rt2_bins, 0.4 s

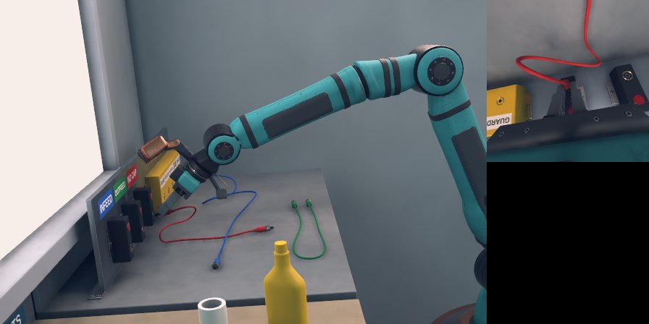R 875 354 73, 70 21 -68, -30 95 0, 13. Camera 123 1679 507, 36 -91 -22, -93 -35 -10

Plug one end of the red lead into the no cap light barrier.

0 126 127 127 133 113 128 254
